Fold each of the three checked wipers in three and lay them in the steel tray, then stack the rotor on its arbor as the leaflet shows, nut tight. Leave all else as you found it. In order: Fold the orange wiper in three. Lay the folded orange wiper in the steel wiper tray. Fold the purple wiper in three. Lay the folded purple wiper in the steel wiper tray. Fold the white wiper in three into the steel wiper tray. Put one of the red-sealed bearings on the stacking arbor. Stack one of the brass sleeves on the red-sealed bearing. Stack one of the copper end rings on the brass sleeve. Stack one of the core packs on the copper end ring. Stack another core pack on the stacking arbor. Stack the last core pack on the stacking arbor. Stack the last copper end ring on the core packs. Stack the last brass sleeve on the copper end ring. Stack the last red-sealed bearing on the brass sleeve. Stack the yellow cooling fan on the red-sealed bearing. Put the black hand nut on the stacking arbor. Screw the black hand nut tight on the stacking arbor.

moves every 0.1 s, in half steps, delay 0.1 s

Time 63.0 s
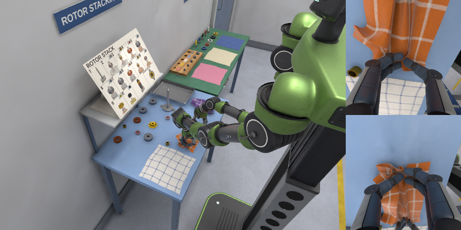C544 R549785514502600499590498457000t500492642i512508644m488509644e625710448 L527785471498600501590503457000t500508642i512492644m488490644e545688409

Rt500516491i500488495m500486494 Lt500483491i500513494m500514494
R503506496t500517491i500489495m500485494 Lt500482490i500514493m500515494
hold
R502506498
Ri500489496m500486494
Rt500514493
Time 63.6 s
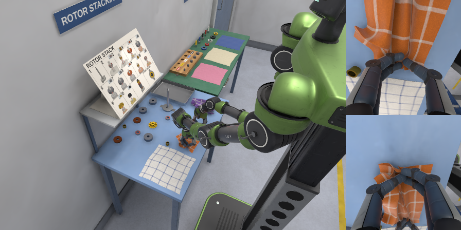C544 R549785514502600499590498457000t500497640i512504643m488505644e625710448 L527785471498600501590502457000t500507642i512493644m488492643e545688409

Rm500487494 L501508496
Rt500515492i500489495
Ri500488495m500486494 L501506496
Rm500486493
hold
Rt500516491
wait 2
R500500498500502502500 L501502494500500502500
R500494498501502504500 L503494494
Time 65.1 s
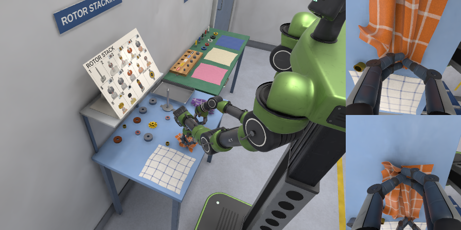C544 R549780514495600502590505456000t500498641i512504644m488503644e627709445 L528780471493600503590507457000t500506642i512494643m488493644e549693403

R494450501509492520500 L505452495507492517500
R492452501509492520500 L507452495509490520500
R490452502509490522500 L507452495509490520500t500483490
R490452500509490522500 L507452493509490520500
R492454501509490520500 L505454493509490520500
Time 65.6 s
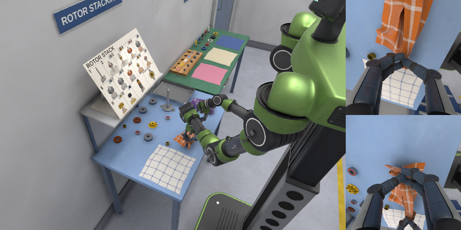C544 R547770514481598507590520462000t500498641i512504644m488503644e631708441 L528770470481598508590521463000t500506642i512494644m488493644e555700394

R492462501508492515500 L505462493507492517500
R494472501506494513500 L505472495504494513500
hold
Li500513494
hold
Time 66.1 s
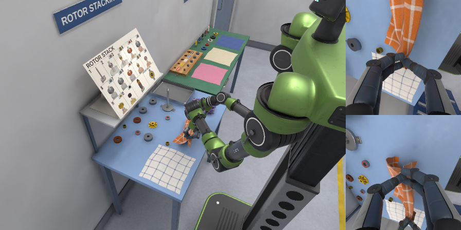C544 R545764515471595510589530467000t500497641i512503644m488503644e632708438 L529764470471595510590530468000t500506642i512494644m488493644e558703389

hold
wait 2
L501498496502500500500
R501498496
hold
hold
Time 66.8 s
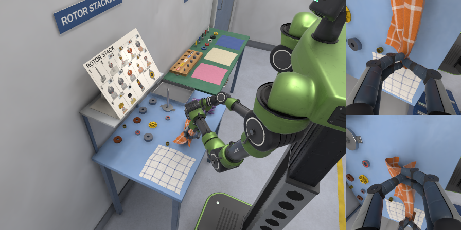C544 R545764515471595510589531467000t500497641i512503644m488503644e633708438 L529764470471595510590531468000t500506642i512494644m488493644e559703388

L502500498
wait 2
R498496498500498500500 L502496498500498502500
R496494499 L502494498500496502500
R494488501502494502500 L503488496502494502500
R490482500501490504500 L505482495501490504500
R486474502501486506500 L509476493501486506500
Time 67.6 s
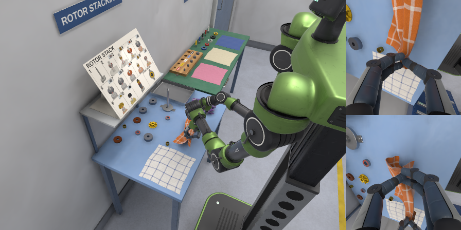C544 R544763515471595510590531469000t500497641i512503644m488503644e632708438 L529763470470595510590532470000t500506642i512494644m488493644e559703388

R481468503503482509500 L511468494501482508500
R477462504502478510500 L511464494503478509500
R473460506502474510500 L511460496502476510500
R471458506502474510500 L513458496502474510500
R469458503503472509500 L513458496503474509500
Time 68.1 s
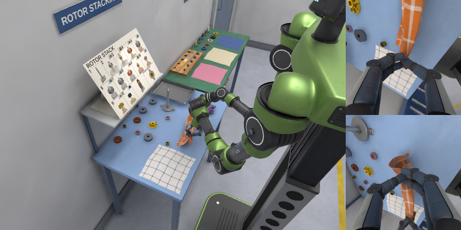C544 R540757516464593507591536481000t500498641i512503644m488503644e629709440 L531757469464593507591537481000t500506642i512494644m488493644e561704386

R467458503501472504500 L513460494502472502500
R465458501500472498500 L513460496500472498500
R465458501501472494500 L513460496501472494500
R464458498501472492500 L512460498501472492500
R464460496501470492500 L512460500501470492500
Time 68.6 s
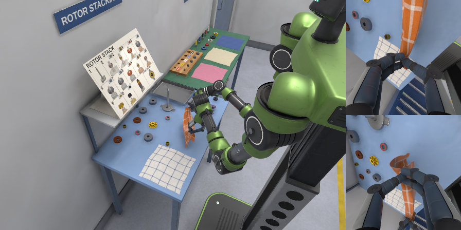C544 R533749517462592501592538499000t500498641i512503644m488503644e624710448 L533749468462592500592538499000t500506642i512494644m488493644e562704386

R464462494499470492500 L512462500501470492500
R464462494499470492500 L512462502501470492500
R464464494499472492500t500516491 L512464502501472492500
R465466492501472492500m500487494 L510466502501472492500
R465468490504472490500i500488494 L510470502502472490500
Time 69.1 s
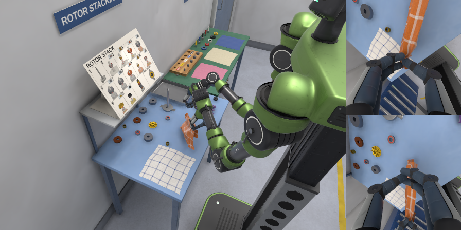C544 R526742516468594494593533518000t500499640i512503643m488503643e616710458 L535742469467594494592533519000t500506642i512495644m488493644e561703388

R471472491504476490500t500495505i500501503m500501503 L508474501504476490500
Rt500493504i500504502m500503502
Rt500504498i500495498m500494498
Rt500517490i500485492m500484492
Ri500485493
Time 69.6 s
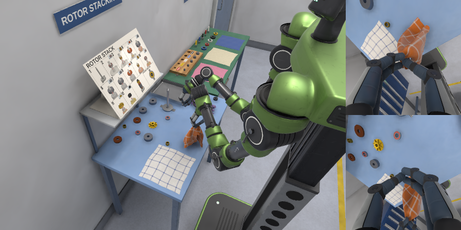C544 R521737515474596491591527531000t500496643i512504645m488504646e609709464 L537737469473596491590528532000t500506642i512495644m488493644e560703389

Rt500509496i500491497m500491496
Rt500502499i500497499m500497498
Rt500496502i500502501m500502501
hold
hold
